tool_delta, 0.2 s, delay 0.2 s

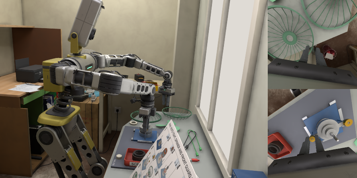R 84 496 1135, 0 100 0, 34 0 94, 19. L 251 511 1619, 0 100 0, -72 0 70, 23. Base. Camera 579, 1 25 97, 100 -4 0

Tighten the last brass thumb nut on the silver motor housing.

R500500500500500508493 L500501528500500500499 B500500500
